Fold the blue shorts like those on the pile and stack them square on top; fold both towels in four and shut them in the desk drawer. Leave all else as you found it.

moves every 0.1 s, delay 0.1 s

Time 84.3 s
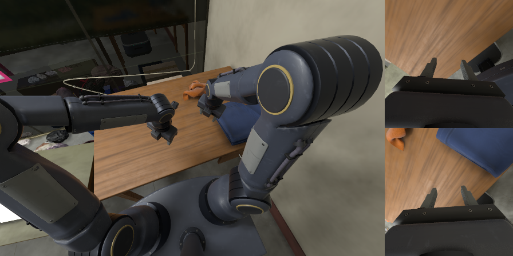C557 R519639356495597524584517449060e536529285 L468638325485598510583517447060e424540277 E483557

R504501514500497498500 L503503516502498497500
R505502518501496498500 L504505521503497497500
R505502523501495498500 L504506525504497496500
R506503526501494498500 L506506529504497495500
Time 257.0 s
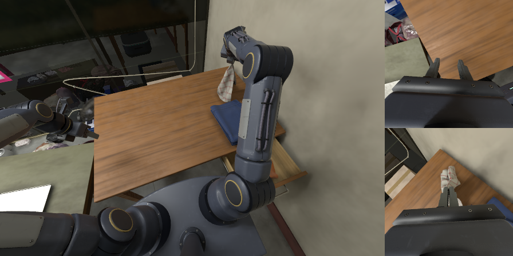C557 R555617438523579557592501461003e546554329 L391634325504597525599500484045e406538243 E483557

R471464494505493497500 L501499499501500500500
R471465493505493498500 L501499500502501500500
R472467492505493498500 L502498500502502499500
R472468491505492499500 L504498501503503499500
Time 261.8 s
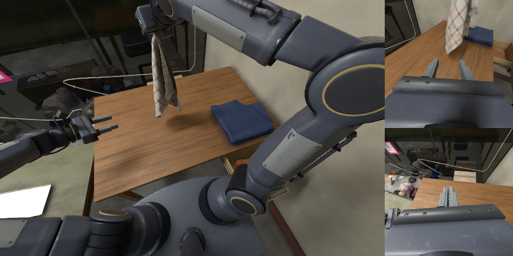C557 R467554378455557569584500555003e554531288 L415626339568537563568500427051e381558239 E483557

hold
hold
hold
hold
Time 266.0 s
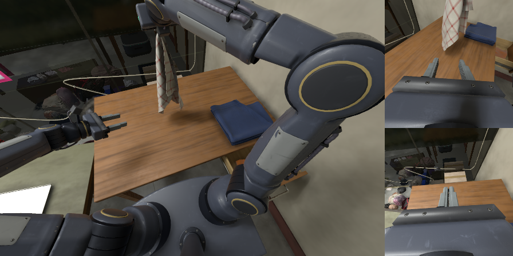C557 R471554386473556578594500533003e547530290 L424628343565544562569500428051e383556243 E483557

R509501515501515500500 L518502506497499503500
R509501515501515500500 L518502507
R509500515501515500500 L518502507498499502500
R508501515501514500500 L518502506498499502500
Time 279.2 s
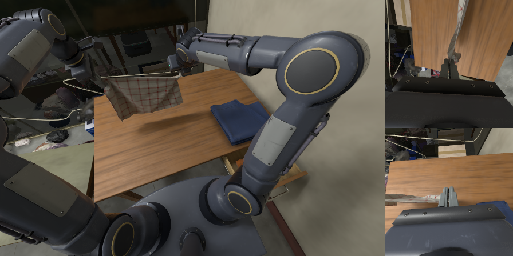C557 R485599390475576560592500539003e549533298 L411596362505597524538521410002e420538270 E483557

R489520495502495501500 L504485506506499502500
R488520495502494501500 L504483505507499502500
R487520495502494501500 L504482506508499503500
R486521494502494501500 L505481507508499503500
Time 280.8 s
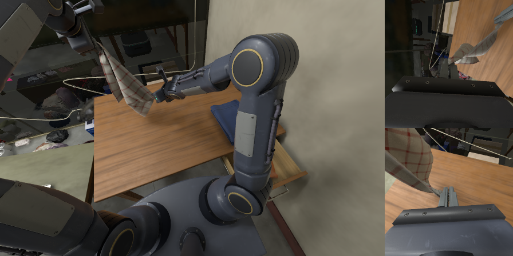C557 R455628381445566552569500573003e531539310 L418566376487576563536563431002e426533261 E483557

R478507492501490502500 L503488503505499502500
R482506492501490502500 L503490502504500502500
R487505495501492501500 L503492502503500501500
R492503495501493501510 L501494500
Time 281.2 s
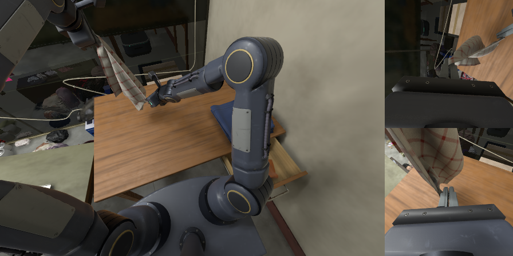C557 R445631377436563544557500582002e531543316 L419561378484571568535569436002e426533260 E483557

R497502497501494501500
R501501499501495501526 L501497499501500500500
R503501499501495501500
R506502498500495501533
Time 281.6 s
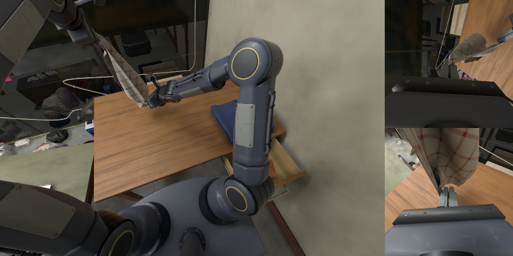C557 R442632376431561539549500587004e536547322 L419560378484570569534570437002e427533260 E483557

R511501497500493501500
R518501496501491501511
R527500496501489501500 L501500499
R533500495500488502505
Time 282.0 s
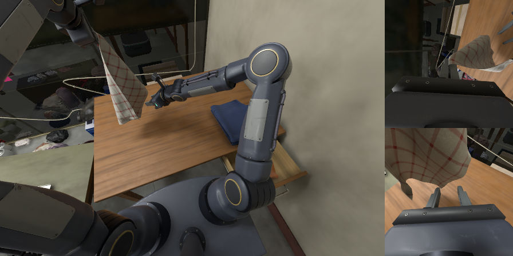C557 R447633376427560532540500592043e552556331 L419560378484570570535570438002e427533260 E483557

R536499496500488502500
R536500494501487502500
R530499494501489502500
R522499496500493501500
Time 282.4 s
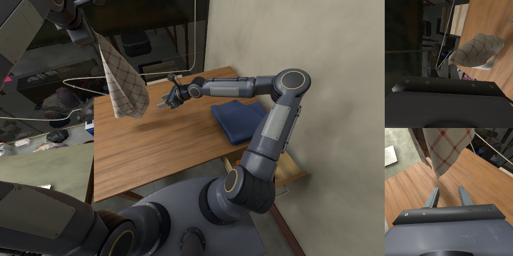C557 R462633374421558518522500597048e580580337 L419560378484570570535570438002e426533260 E483557

R512500497500496501500
R503500498500498501503
hold
hold
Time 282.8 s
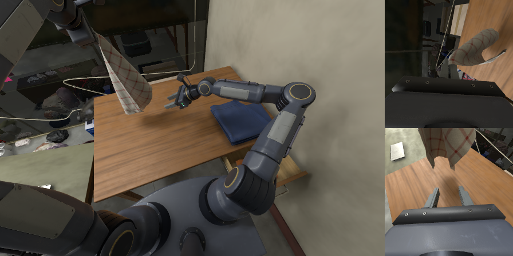C557 R468633373419557512515500599048e587589336 L419560378484570570535570438002e426533260 E483557

hold
R500499500500501500503
hold
hold
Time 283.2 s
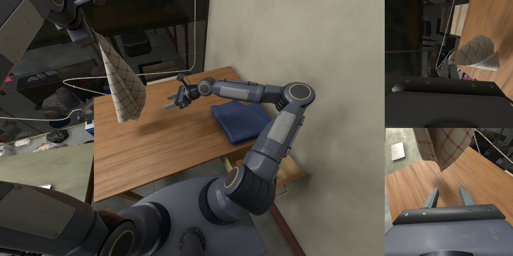C557 R468633373419557513516500599051e587589336 L419560378484570570535570438002e426533260 E483557

hold
hold
hold
R499499498 L499499498
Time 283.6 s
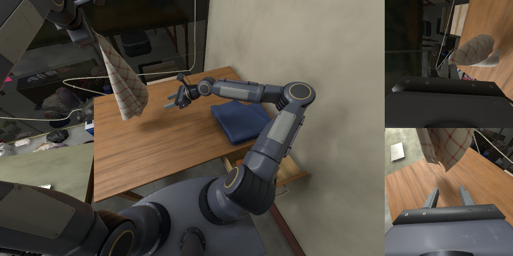C557 R468633373419557513516500599051e587588336 L419560378484570570535570438002e426533260 E483557

hold
hold
R500500499
hold
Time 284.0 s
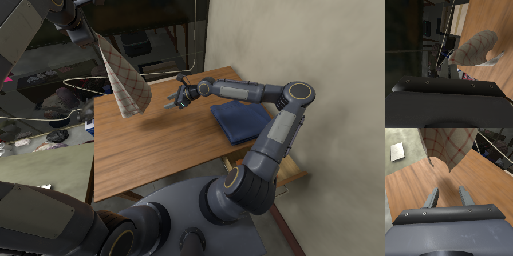C557 R468633373419557513516500599051e587588336 L419560378484570570535570438002e426533260 E483557

hold
hold
hold
hold
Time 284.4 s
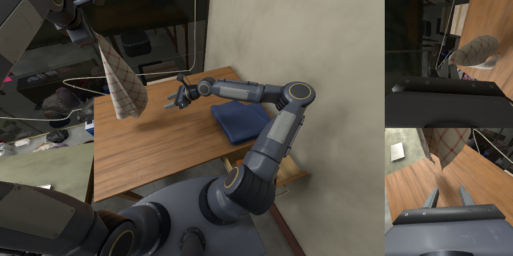C557 R468633373419557513516500599051e587588336 L419560378484570570535570438002e426533260 E483557

hold
hold
hold
hold
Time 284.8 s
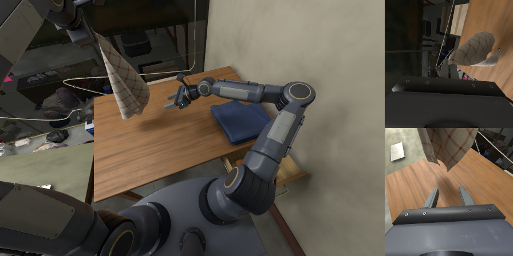C557 R468633373419557513516500599051e587588336 L419560378484570570535570438002e426533260 E483557

hold
hold
hold
hold
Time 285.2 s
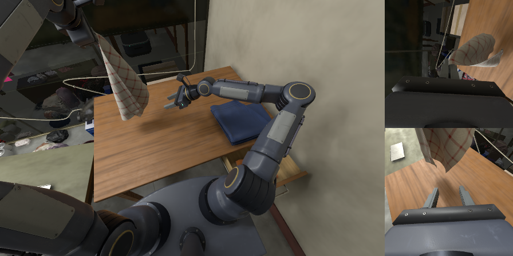C557 R468633373419557513516500599051e587588336 L419560378484570570535570438002e426533260 E483557

hold
hold
hold
hold
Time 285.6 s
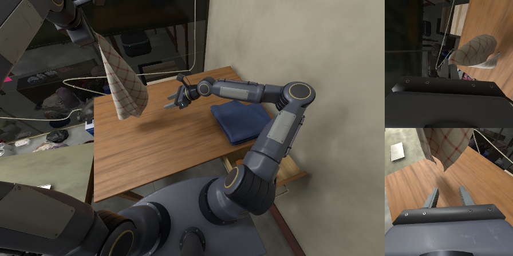C557 R468633373419557513516500599051e587588336 L419560378484570570535570438002e426533260 E483557

hold
hold
hold
hold
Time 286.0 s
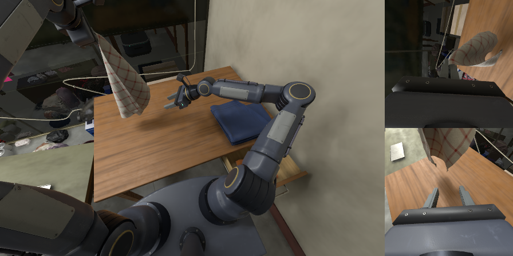C557 R468633373419557513516500599051e587588336 L419560378484570570535570438002e426533260 E483557

hold
hold
hold
hold
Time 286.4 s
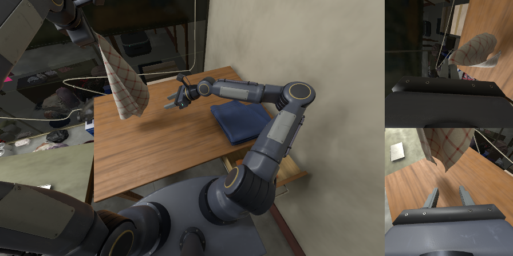C557 R468633373419557513516500599051e587588336 L419560378484570570535570438002e426533260 E483557

hold
hold
hold
hold
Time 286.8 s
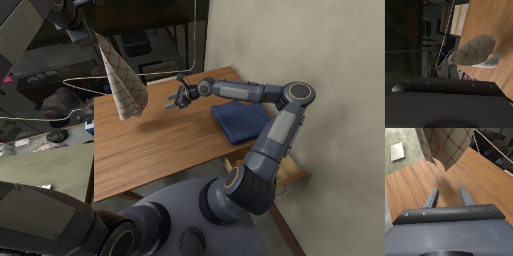C557 R468633373419557513516500599051e587588336 L419560378484570570535570438002e426533260 E483557

hold
hold
hold
hold
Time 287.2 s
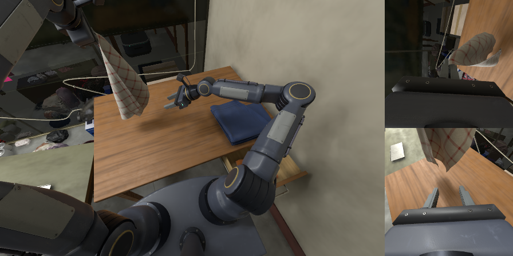C557 R468633373419557513516500599051e587588336 L419560378484570570535570438002e426533260 E483557

hold
hold
hold
hold
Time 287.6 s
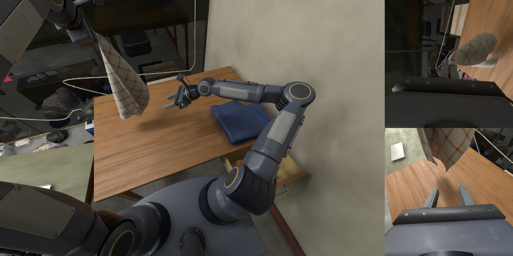C557 R468633373419557513516500599051e587588336 L419560378484570570535570438002e426533260 E483557

hold
hold
hold
R498499499500498499500
R495499498500497499497
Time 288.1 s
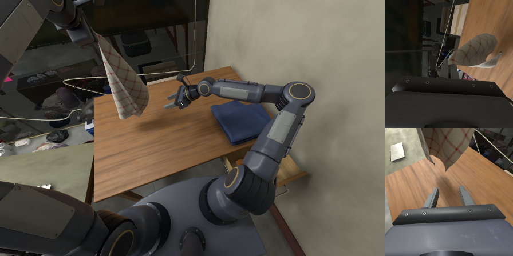C557 R468633373419557513516500599051e587588336 L419560378484570570535570438002e426533260 E483557

R491499498500495500500
R489499497500493500500
R486499497500491500500
R483498496500490500500
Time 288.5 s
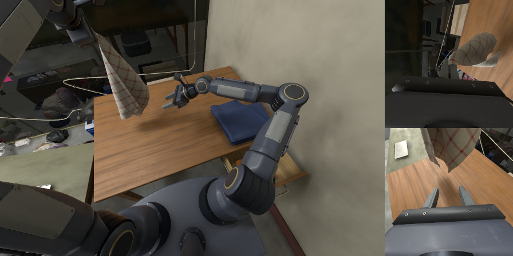C557 R464633372419558507508500600051e584592339 L419560378484570570535570438002e426533260 E483557

R482499496500489500500
R482499496500488500500
R482499496500488500500
R483498496501489500500 L500499499
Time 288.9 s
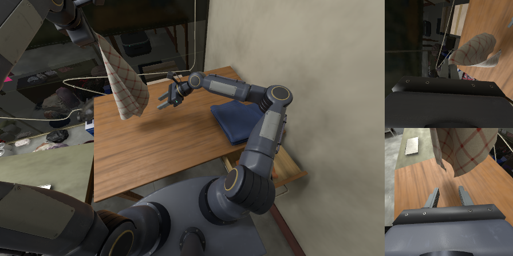C557 R457633371419558493492501600048e577599345 L419560378484570570535570438002e426533260 E483557

R485499497501491500497
R487499497500492500497
R491499497500494500497
R494499498500497500500
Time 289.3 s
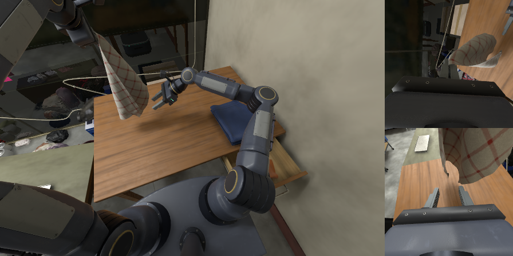C557 R450633370420558481477500597048e568604349 L419560378484570570535570438002e426533260 E483557

R497499499500499501497
R499499499
R501499499500500500500
hold
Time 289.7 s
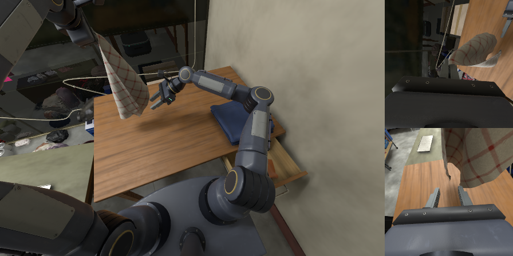C557 R449633370421557479474500597045e566605349 L419560378484570570535570438002e426533260 E483557

hold
hold
R497500499500499500500
R494501498
R489503497500498501500
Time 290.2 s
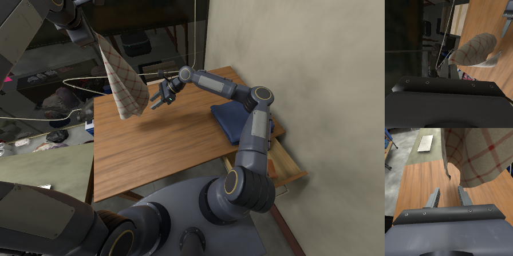C557 R448633370421557478474500596045e565605349 L419560378484570570535570438002e426533260 E483557

R486504497500498502497e485512505
R483505496500497502500
R482505496500497502500
R481505495500498501500
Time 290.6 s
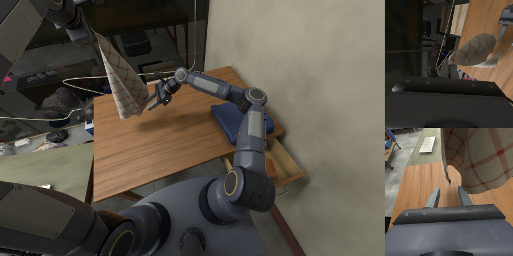C557 R443634369421556475470500595043e560608351 L419559378484570570535570438002e426533260 E483557

R481506494500498501500
R482506494500498500500
R481508493
R480509492
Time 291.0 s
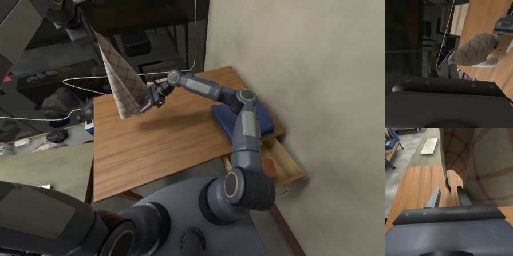C557 R434637367421555472467500594042e553610352 L419559378484570570535570438002e426533260 E483557

R481509491500499500500
R484507493
R489505495
R495502497
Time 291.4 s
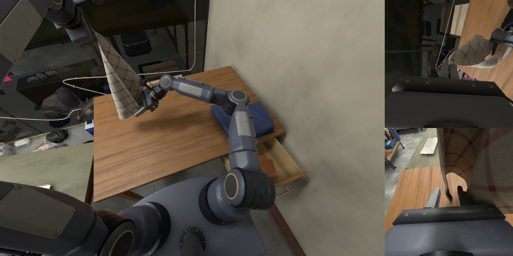C557 R426641364422555471466500594042e546612353 L419559378484570570535570438002e427533260 E483557

hold
hold
hold
hold
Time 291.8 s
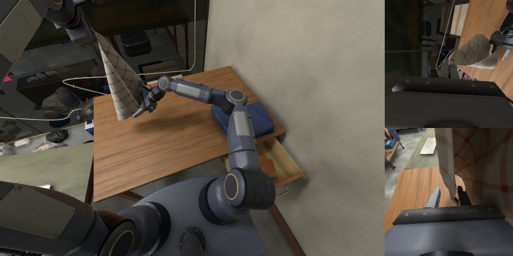C557 R425642363421555471466500594042e544612353 L419559378484570570535570438002e427533260 E483557

hold
R501499500
hold
R501499499
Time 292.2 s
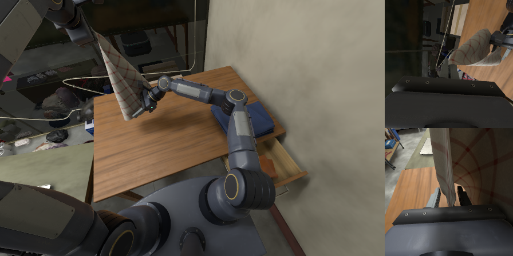C557 R425642363421555471466500594042e544612353 L419559378484570570535570438002e427533260 E483557

hold
hold
hold
hold
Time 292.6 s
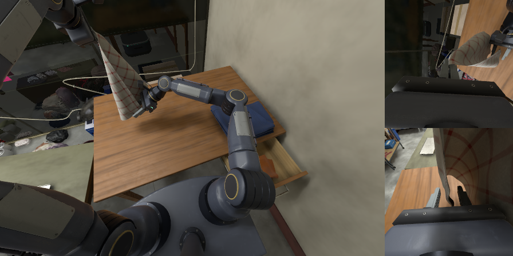C557 R425642363421555471466500594042e545612353 L419559378484570570535570438002e427533260 E483557

hold
hold
hold
hold
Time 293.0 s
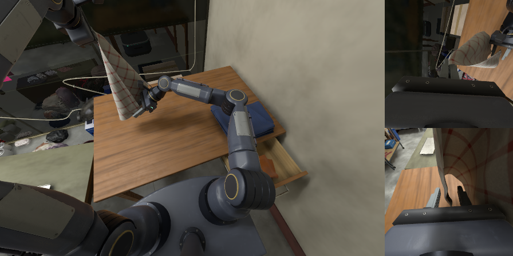C557 R425642363421555471466500594042e545612353 L419559378484570570535570438002e427533260 E483557

hold
hold
hold
hold
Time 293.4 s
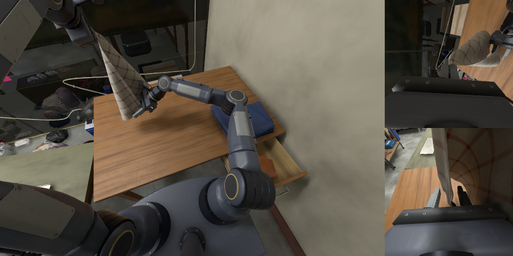C557 R425642363421555471466500594042e545612353 L419559378484570570535570438002e427533260 E483557

hold
hold
hold
hold
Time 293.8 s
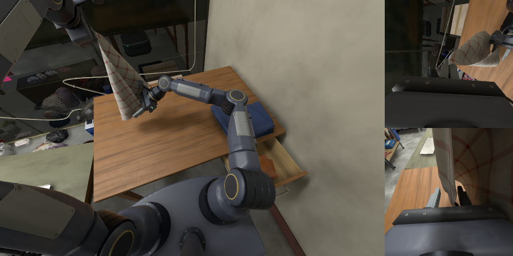C557 R425642363421555471466500594042e545612353 L419559378484570570535570438002e427533260 E483557

hold
hold
hold
hold
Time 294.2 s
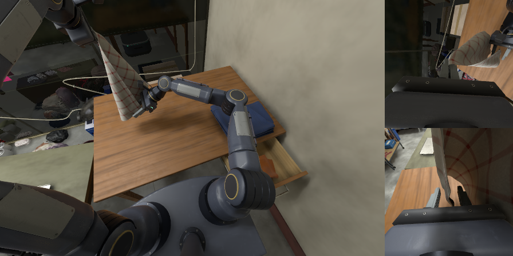C557 R425642363421555471466500594042e545612353 L419559378484570570535570438002e427533260 E483557

hold
hold
hold
hold
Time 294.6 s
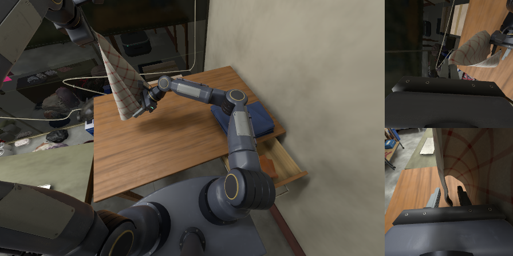C557 R425642363421555471466500594042e545612353 L419559378484570570535570438002e427533260 E483557

hold
hold
hold
hold
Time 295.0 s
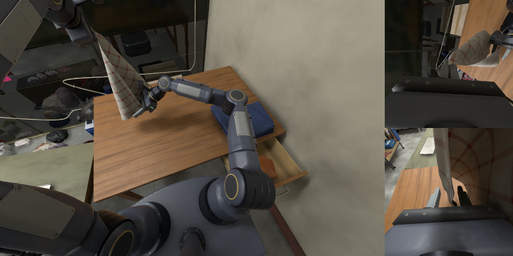C557 R425642363421555471466500594042e545612353 L419559378484570570535570438002e427533260 E483557

hold
hold
hold
hold
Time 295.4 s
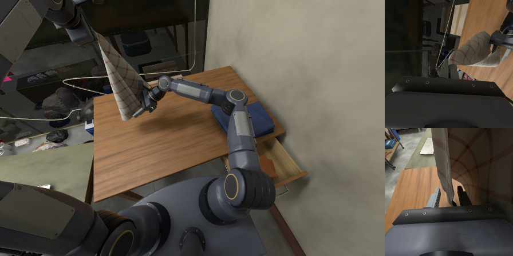C557 R425642363421555471466500594042e545612353 L419559378484570570535570438002e427533260 E483557

hold
hold
hold
hold
hold
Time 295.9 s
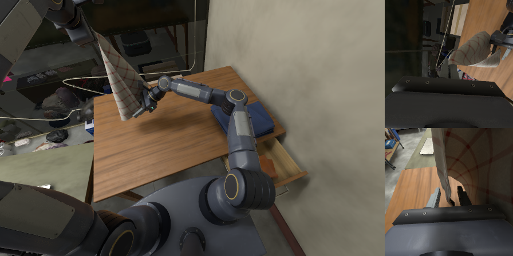C557 R425642363421555471466500594042e545612353 L419559378484570570535570438002e427533260 E483557

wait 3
R500499499500500500492
hold
R500498499
hold
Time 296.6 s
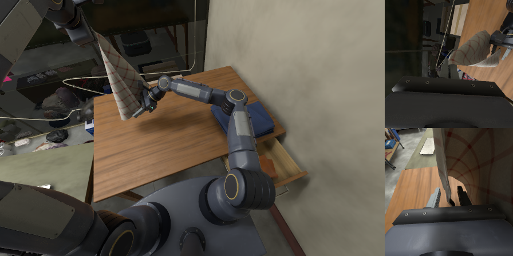C557 R425642363421555471466500594042e545612353 L419559378484570570535570438002e427533260 E483557

hold
hold
R501499499500500500486
R500499500
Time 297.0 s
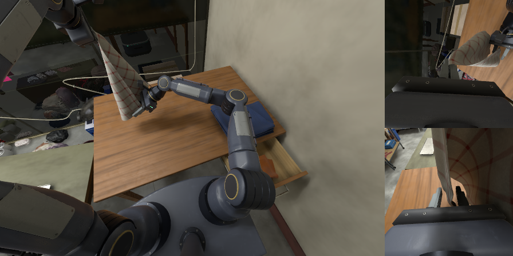C557 R425642363421555471466500594027e544612353 L419559378484570570535570438002e427533260 E483557

R500498500500500501488
R499497499
R499497499500500500497
hold
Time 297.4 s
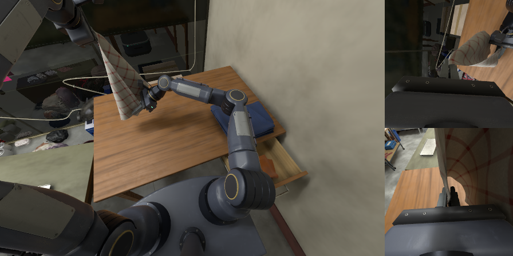C557 R425641363421554471466500594002e544612353 L419559378484570570535570438002e427533260 E483557

hold
hold
hold
hold
hold
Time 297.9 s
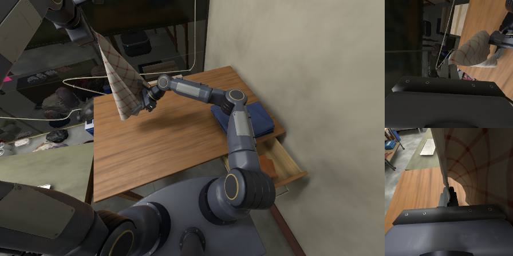C557 R424641363421554471466500594002e544611353 L419559378484570570535570438002e427533260 E483557

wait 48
R502498500501500499500 L500500498
R505496502 L499501497499500500500
R510494503502501498500e506497500 L498502496498500500500
R514493505502501496500e506493500 L498504496498500499500
R517492506502501495500 L498506495497500499500
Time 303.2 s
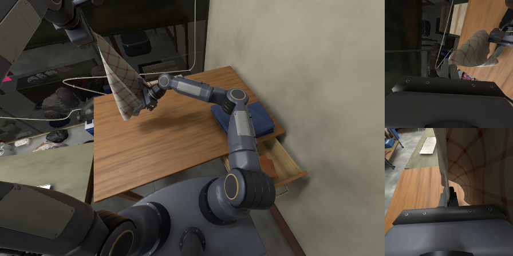C557 R427640364422556472466500594002e546610353 L418560377484571569535569436002e426533260 E483557

R520491508503501494500 L496507493496501499500
R523489509504501493500 L496508493496501499500
R526488510504501492500 L495508492496501499500
R526487510504501492500 L495509492495501499500
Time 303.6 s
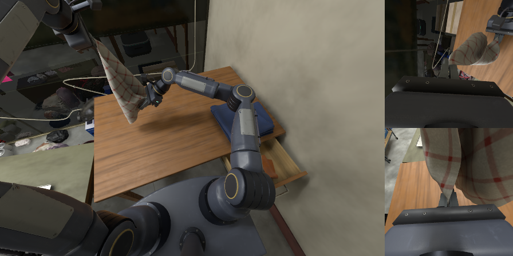C557 R435637368427564476468498595002e550604352 L417564375486575565535565433002e425533259 E483557

R527486511504501492500 L495510492494500499500
R528486511504501492500 L495510492494500499500
R527486511505501491500 L495510492495501499500
R526486510505501491500e506482494 L495511491495501499500
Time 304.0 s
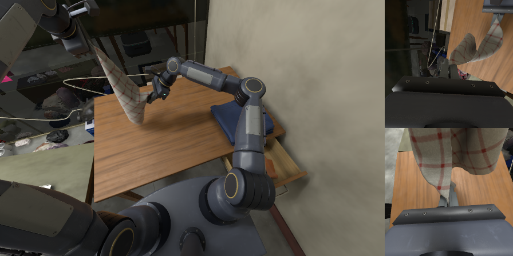C557 R447631373435574481469496595002e555594350 L414568372487580559536559427002e424534260 E483557

R525486509505501492500e506485494 L495511491494501499500
R523487509504501492500 L496510493494500498500
R521486508504501492500 L497510494495500498500
R518487507504501493500 L497511493495501499500
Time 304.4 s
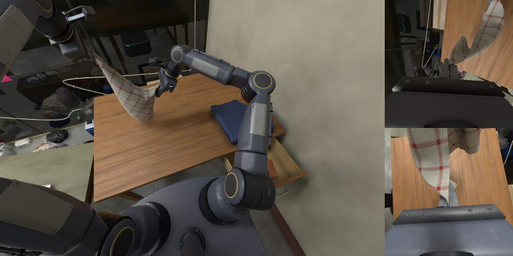C557 R457625378444582488470494595002e558586347 L412573369490585552536552422002e423534261 E483557

R517487506504501493500 L498511493495501499500
R518485506504500492500 L498512494494501499500
R518484507505500492500 L498513494494501499500
R518483507505501492500 L498514493494500499500
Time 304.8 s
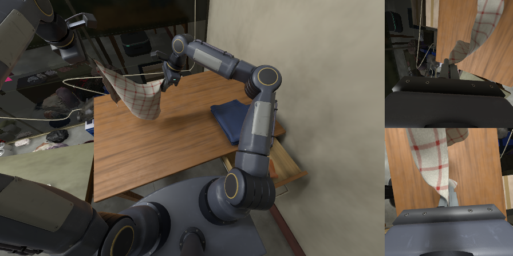C557 R465619381454588494470491595002e558578344 L411578367492589545536545418002e422535263 E483557

R518483506505501491500 L498514493493500498500
R518483506505500491500 L498515493493501498500
R517483507505500491500 L497516493493501499500
R517482507505500492500e495491496 L498516494493500499500
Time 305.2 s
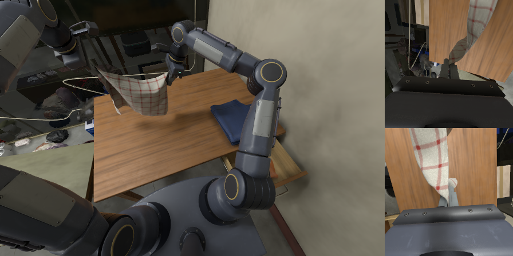C557 R473612385466594501469488594002e557571341 L410584365495593536536536414002e422536265 E483557

R516482506505500492500 L498515494494500499500
R516484505505500492500 L498514494494501498500
R514485504504500492500 L498513494494501498500
R513486504504500493500 L499512495495500499500
